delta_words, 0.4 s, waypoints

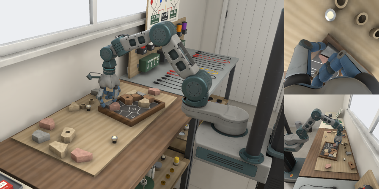R -131 657 1297, 0 100 0, 65 0 76, 54, tips 0 -37 157, -23 0 97, 0 36 157, 15 0 130. Base. Camera 719, 3 42 91, 100 -6 0

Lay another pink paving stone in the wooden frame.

R right 0 open 41t500481499i499500502m500519500r503500497 B500500500
